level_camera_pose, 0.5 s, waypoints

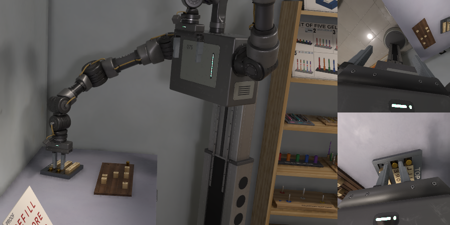R -439 762 1896, 0 100 0, -97 0 24, 26. L 81 184 1609, 0 100 0, -63 0 77, 110. Camera 1562, 2 24 97, 100 -8 0
R390690724500600500403500524026 L520546652500600500437500577110

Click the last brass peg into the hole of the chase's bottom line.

R410683736500600500403500524026 L520546652500600500436500577110
